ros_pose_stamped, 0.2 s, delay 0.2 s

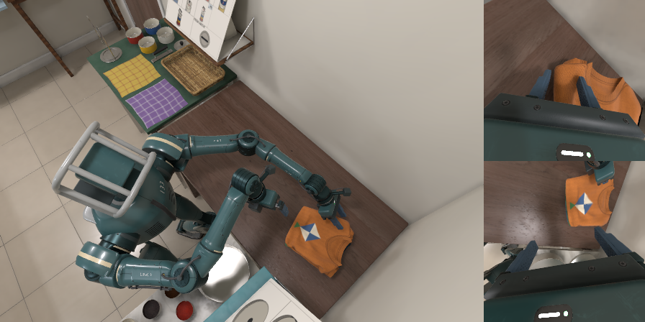R 488 115 265, 34 6 -94, 94 -9 33, 110. L 759 218 69, 67 -24 -70, -11 -97 23, 51. Base. Camera 542 -180 1143, -20 44 -88, 94 33 -5
right_pose: {position: {x: 0.4876, y: 0.1151, z: 0.2646}, orientation: {x: 0.724, y: 0.667, z: 0.148, w: 0.094}}
right_gripper: {position: 0.1100}
left_pose: {position: {x: 0.7587, y: 0.2178, z: 0.0695}, orientation: {x: 0.923, y: -0.006, z: 0.363, w: 0.129}}
left_gripper: {position: 0.0506}
base: {forward: 0.0000, left: 0.0000, turn_left: 0.000}

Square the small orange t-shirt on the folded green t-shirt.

right_pose: {position: {x: 0.4876, y: 0.1151, z: 0.2646}, orientation: {x: 0.725, y: 0.666, z: 0.148, w: 0.094}}
left_pose: {position: {x: 0.7586, y: 0.2176, z: 0.0651}, orientation: {x: 0.923, y: -0.006, z: 0.363, w: 0.129}}
